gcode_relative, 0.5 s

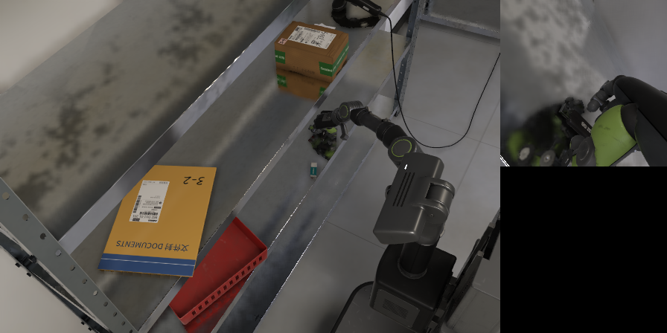R 564 -527 4, 3 -20 -98, 98 17 -1, 25, tips 19 23 97, 19 78 97, 7 50 71, -12 46 64, -26 44 58. Camera 9 572 1363, 41 -47 -78, -83 -55 -11

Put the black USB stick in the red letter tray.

G91 G1 X-0.2 Y0.0 Z-9.0 A0.0 B0.0 C0.0 S25.6
